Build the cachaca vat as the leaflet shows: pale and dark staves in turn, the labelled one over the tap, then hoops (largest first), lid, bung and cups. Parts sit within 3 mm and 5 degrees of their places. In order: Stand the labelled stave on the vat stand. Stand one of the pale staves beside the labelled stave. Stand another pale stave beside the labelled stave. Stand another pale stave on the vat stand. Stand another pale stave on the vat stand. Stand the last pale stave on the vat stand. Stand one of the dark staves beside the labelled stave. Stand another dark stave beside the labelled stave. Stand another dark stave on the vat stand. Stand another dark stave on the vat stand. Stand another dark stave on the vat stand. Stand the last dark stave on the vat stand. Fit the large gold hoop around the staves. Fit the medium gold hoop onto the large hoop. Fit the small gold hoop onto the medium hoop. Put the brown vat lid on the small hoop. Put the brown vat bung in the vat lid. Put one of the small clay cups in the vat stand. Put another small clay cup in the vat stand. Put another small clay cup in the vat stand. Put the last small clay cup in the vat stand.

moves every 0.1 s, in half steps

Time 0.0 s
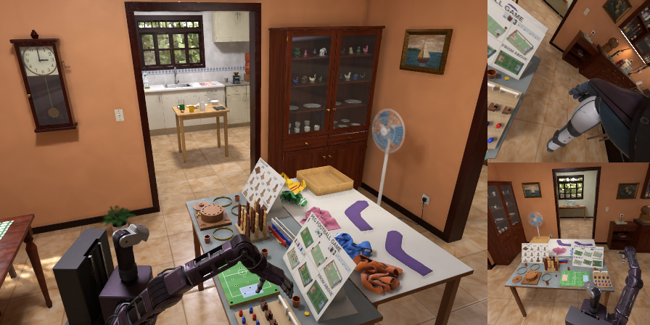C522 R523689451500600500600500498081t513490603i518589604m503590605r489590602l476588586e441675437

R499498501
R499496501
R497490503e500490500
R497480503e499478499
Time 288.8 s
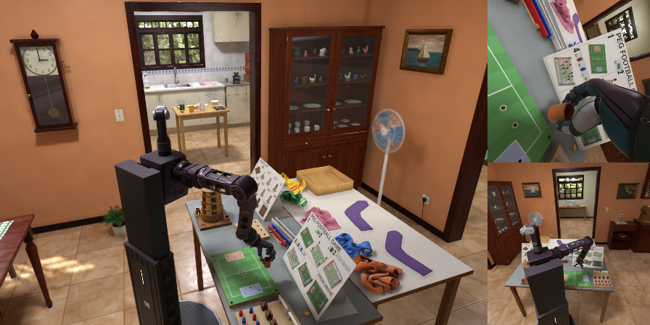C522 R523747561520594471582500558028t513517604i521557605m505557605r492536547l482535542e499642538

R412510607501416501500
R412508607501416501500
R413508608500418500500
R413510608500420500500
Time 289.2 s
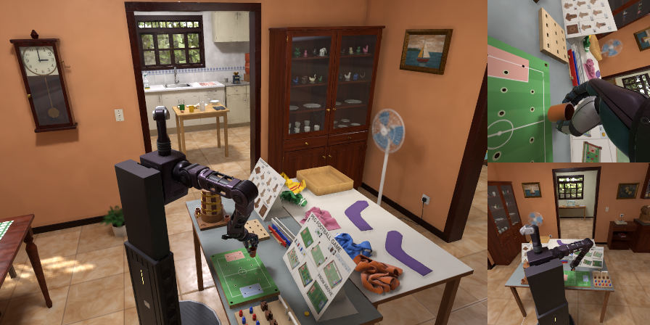C522 R506749583532594486537501593028t513517604i521557605m505557605r492536547l482535542e500647538

R413510608500424500500
R413510608501428501500
R415508610501432501500
R415508610500436500500
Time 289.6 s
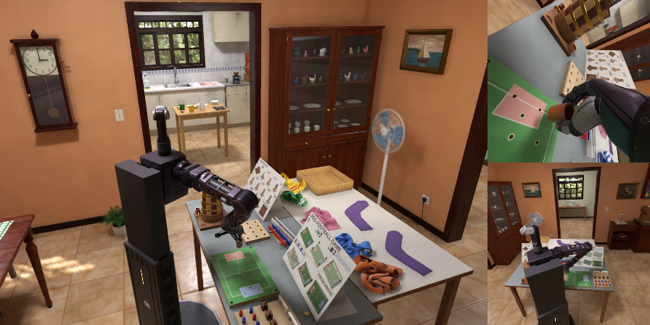C522 R489751604534594503489501599028t513517604i521557605m505557605r492536547l482535542e500658540

R415508610500440500500
R414508611501446501500
R415506610501450501500e510588565
R416506608500454500500
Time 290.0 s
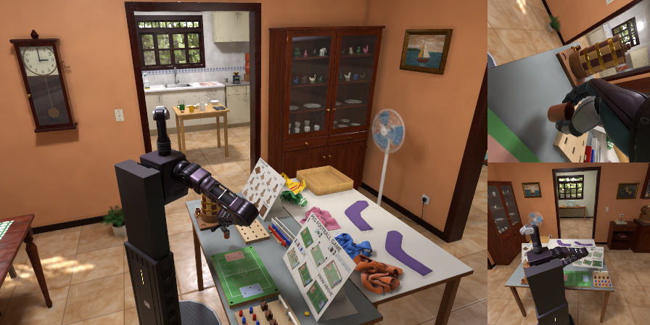C522 R471752626531594515454501589028t513517604i521557605m505557605r492536547l482535542e501677548

R419508608500458500500
R416508608500464500500
R415506607500468500500
R415506607500472500500
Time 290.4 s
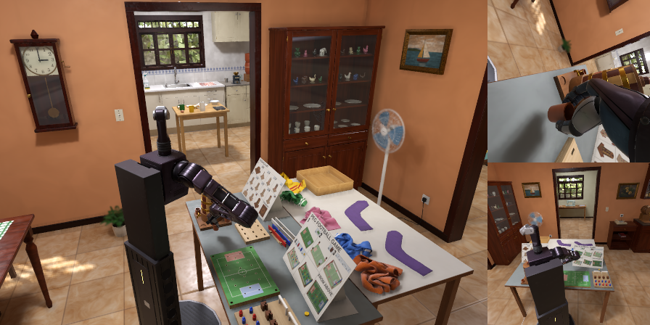C522 R454754648526594522433501574028t513517604i521557605m505557605r492536547l482535542e501694570

R416508605500476500500e480552631
R419510602500480500500
R426510595500486500500
R438514576501492501500
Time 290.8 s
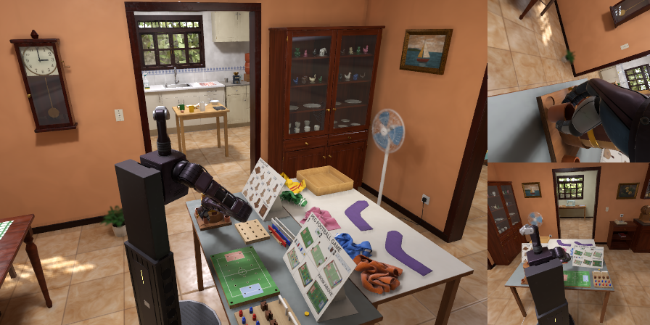C522 R438757668523594525424501565028t513517604i521557605m505557605r492536547l482535542e495703596

R457518551
R475524529
R489534512500500500500
R497532503
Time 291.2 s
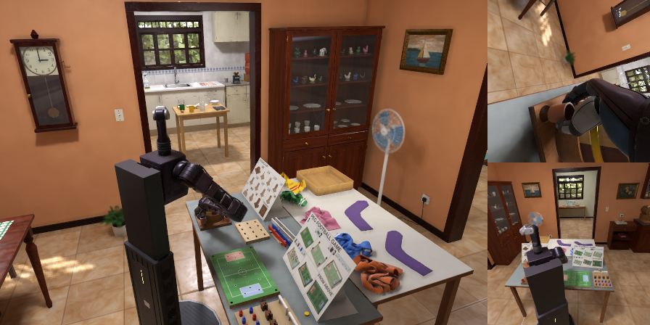C522 R434762674523594525424501565028t513517604i521557605m505557605r492536547l482535542e489707603

hold
hold
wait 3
R499502499
hold
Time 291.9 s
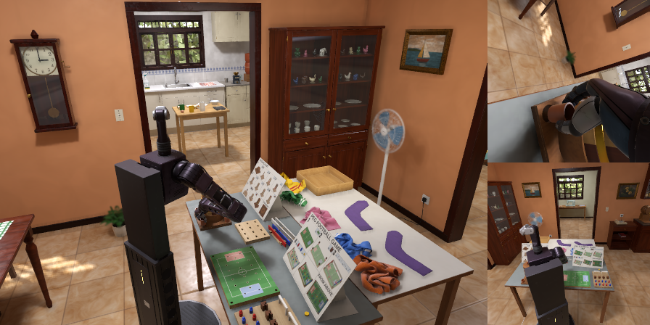C522 R434763673523594525424501565028t513517604i521557605m505557605r492536547l482535542e488708602

Rt502514497i498494499m499492497
hold
hold
R497502500501500499500
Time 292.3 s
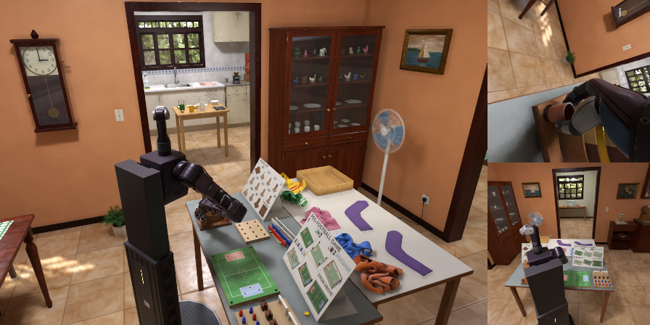C522 R434764673523594525424501565028t514517604i519558605m504557605r492536547l482535542e488708602

R497506497503500500500
R496508496503500500500
R497510497
R499510501
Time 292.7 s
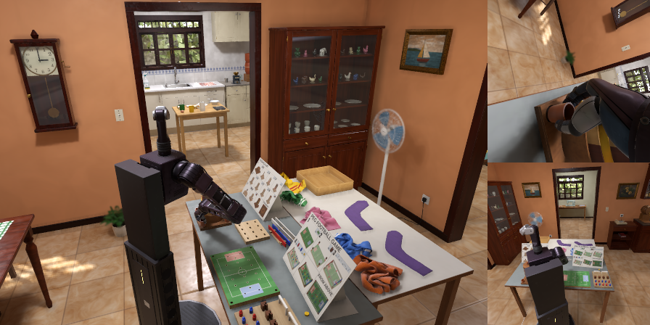C522 R434765673523594527424500565028t514517604i519558606m504557605r492536547l482535542e488709601

R499510501t500514497
R499508501
R497510500
R497508500
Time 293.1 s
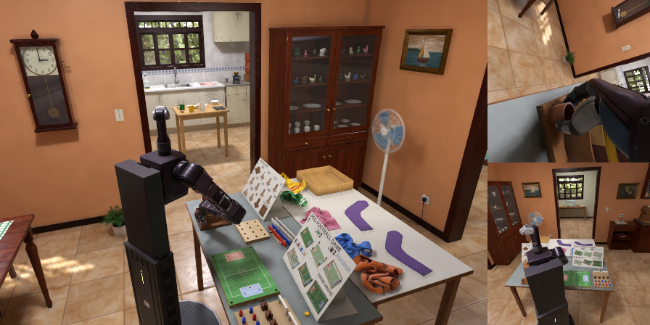C522 R434767673523594527424500565028t514517604i519558606m504557605r492536547l482535542e487709601

Rt499514497i500493498
hold
hold
Rt500508499i500497500m500496499
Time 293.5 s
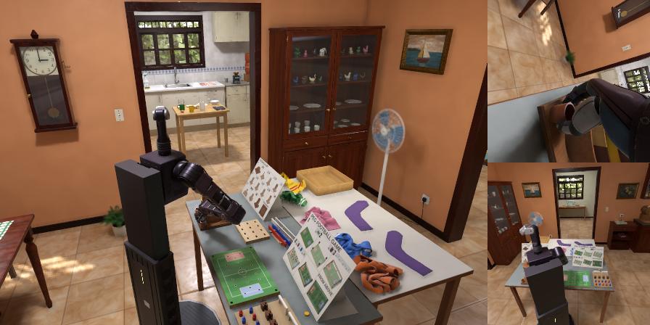C522 R433767673523594527424500565027t512517604i520557605m504557605r492536547l482535542e487710601

Rt501501500i499500500m500499500
Rt501498500i499502500m500502500
Rt501496500i499504500m500504500
Rt500491500i500511500m500510500r500500501l500500501
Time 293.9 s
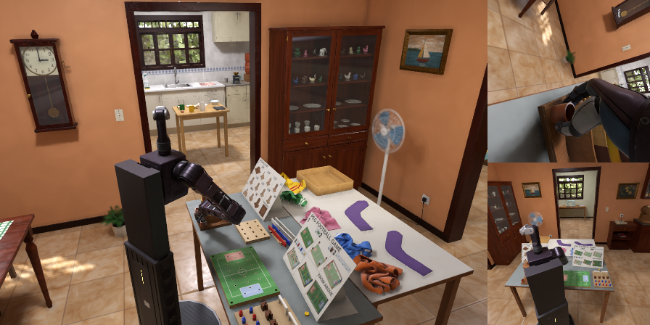C522 R434768673523594527424500565034t512514604i519561606m504561605r492536547l482535543e487710601

R499500501t500488500i500514500m500515500r500499503l500499503
Rt500493500i501511500m501511500r500498506l500498505
Rr500500504l500499503
Ri500501500r500500502
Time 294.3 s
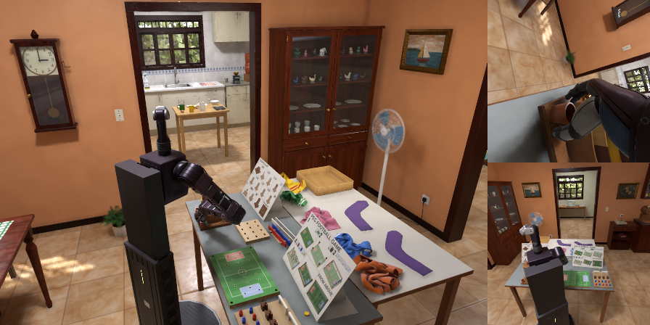C522 R434768673523594527424500565056t512505604i520573606m505573605r492535552l482534547e487710601

Rr500500502l500500501
hold
R499498501l500500501
R499490501r500500502l501500501
R497474500l501500501
R494462494l500500501
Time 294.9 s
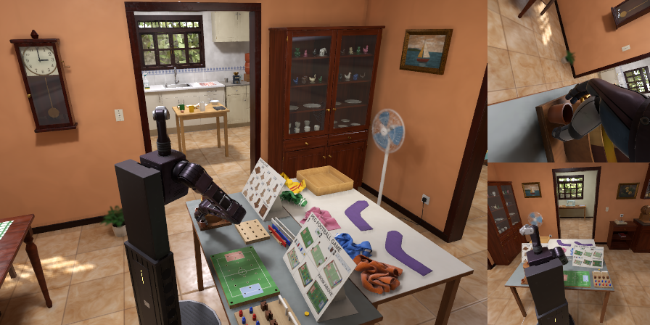C522 R434765673523594527424500565056t512505604i520573606m505573605r492534555l482533548e487709601

R485454483l500500501
R472454468l500500501
R456458447
R446466435e485516472
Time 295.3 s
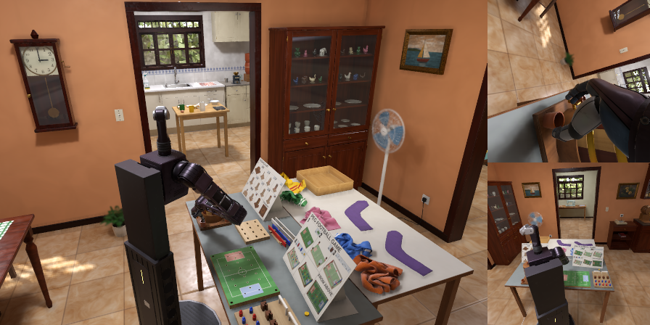C522 R429756666523594527424500565055t512506604i520573606m505573605r492534555l482533549e488709598

R445470433
R452474446
R464480460
R477488475
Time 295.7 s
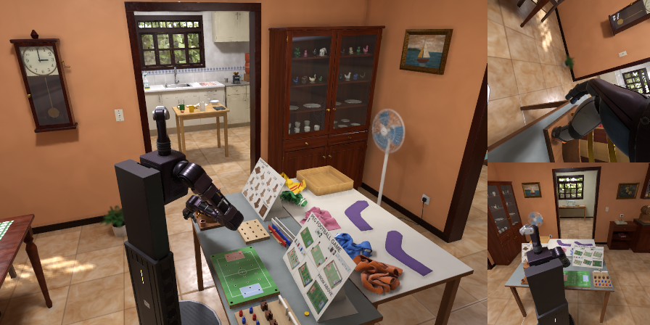C522 R419751655523594527424500565055t512506604i520573606m505573605r492534555l482533550e484713593

R488496489
hold
hold
hold
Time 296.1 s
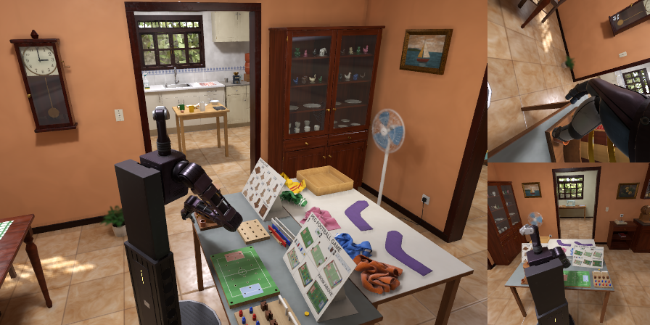C522 R418750653523594527424500565055t512506604i520573606m505573605r492534555l482533550e483714592

hold
hold
hold
hold
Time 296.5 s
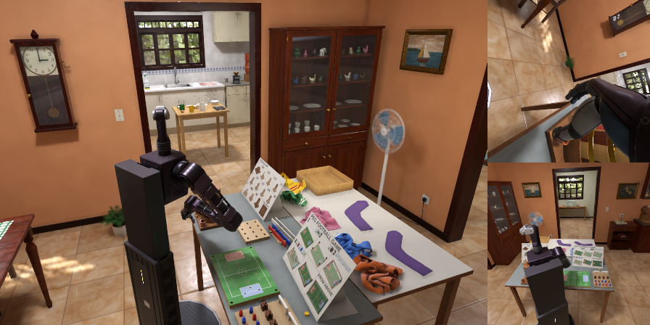C522 R418750653523594527424500565055t512506604i520573606m505573605r492534555l482533550e483714592

hold
hold
hold
hold
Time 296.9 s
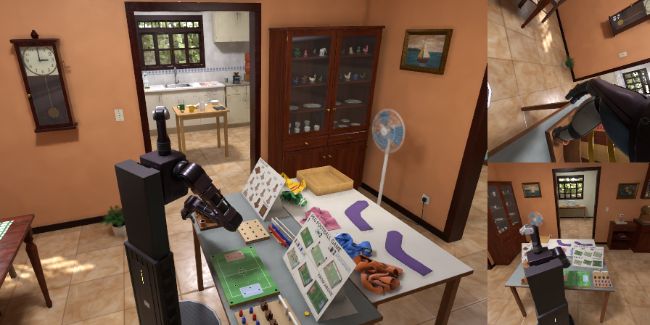C522 R418750653523594527424500565055t512506604i520573606m505573605r492534555l482533550e483714592

done
